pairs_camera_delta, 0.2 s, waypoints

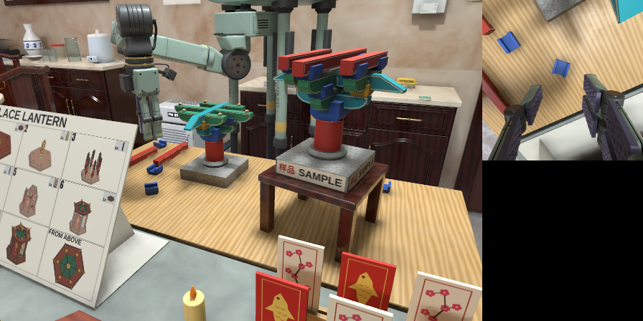R -230 -78 816, 1 92 39, 59 31 -74, 47. Base. Camera 421, -2 -92 -39

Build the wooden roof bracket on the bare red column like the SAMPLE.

position x=-10 y=+58 z=+19 rotation rx=+0.1 ry=+8.7 rz=+3.7 | base forward=-1 left=+0 turn_left=+0.0
